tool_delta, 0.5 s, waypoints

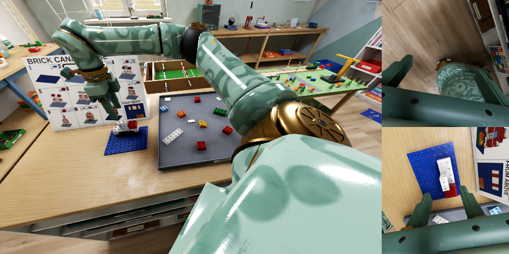R -273 289 363, 0 100 0, -19 0 98, 50. L -352 564 -143, 0 100 0, 53 0 85, 110. Base. Head -58 46. Camera 1230, 0 72 69, 100 0 0

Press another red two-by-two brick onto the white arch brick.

R385562515500500557500 L499501500 B500500500
